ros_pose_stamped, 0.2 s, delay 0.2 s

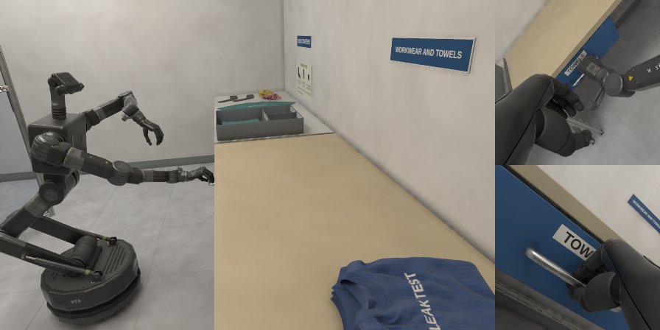R 777 8 692, 74 0 -67, 67 0 74, 0, tips 15 41 123, 22 48 125, 4 45 123, -12 46 120, -28 51 109. L 475 103 914, 5 -2 -100, -94 34 -5, 30, tips 15 -25 124, 21 -69 125, 4 -69 125, -12 -69 121, -28 -71 109. Base. Camera 821 -1709 1458, 9 92 -37, 99 -12 -6
right_pose: {position: {x: 0.7769, y: 0.0077, z: 0.6924}, orientation: {x: 0.645, y: 0.647, z: 0.288, w: 0.288}}
right_gripper: {position: 0.0000}
right_thumb: {thumb_x: 0.0151, thumb_y: 0.0405, thumb_z: 0.1232}
right_index: {index_x: 0.0220, index_y: 0.0478, index_z: 0.1249}
right_middle: {middle_x: 0.0045, middle_y: 0.0452, middle_z: 0.1226}
right_ring: {ring_x: -0.0117, ring_y: 0.0457, ring_z: 0.1201}
right_little: {little_x: -0.0281, little_y: 0.0509, little_z: 0.1087}
left_pose: {position: {x: 0.4747, y: 0.1026, z: 0.9135}, orientation: {x: -0.576, y: 0.817, z: -0.022, w: 0.014}}
left_gripper: {position: 0.0295}
left_thumb: {thumb_x: 0.0151, thumb_y: -0.0248, thumb_z: 0.1243}
left_index: {index_x: 0.0206, index_y: -0.0692, index_z: 0.1251}
left_middle: {middle_x: 0.0037, middle_y: -0.0694, middle_z: 0.1253}
left_ring: {ring_x: -0.0123, ring_y: -0.0693, ring_z: 0.1214}
left_little: {little_x: -0.0281, little_y: -0.0709, little_z: 0.1094}
base: {forward: 0.0000, left: 0.0000, turn_left: 0.000}

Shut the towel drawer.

right_pose: {position: {x: 0.7836, y: 0.0074, z: 0.6933}, orientation: {x: 0.646, y: 0.646, z: 0.287, w: 0.288}}
right_thumb: {thumb_x: 0.0220, thumb_y: 0.0684, thumb_z: 0.1102}
right_index: {index_x: 0.0190, index_y: 0.0314, index_z: 0.1168}
right_middle: {middle_x: 0.0043, middle_y: 0.0421, middle_z: 0.1208}
right_ring: {ring_x: -0.0118, ring_y: 0.0458, ring_z: 0.1201}
right_little: {little_x: -0.0274, little_y: 0.0496, little_z: 0.1081}
left_pose: {position: {x: 0.4755, y: 0.1029, z: 0.9132}, orientation: {x: -0.576, y: 0.817, z: -0.022, w: 0.015}}
left_thumb: {thumb_x: 0.0149, thumb_y: -0.0249, thumb_z: 0.1243}
left_index: {index_x: 0.0208, index_y: -0.0696, index_z: 0.1258}
left_middle: {middle_x: 0.0037, middle_y: -0.0704, middle_z: 0.1253}
left_ring: {ring_x: -0.0121, ring_y: -0.0698, ring_z: 0.1213}
left_little: {little_x: -0.0278, little_y: -0.0708, little_z: 0.1095}
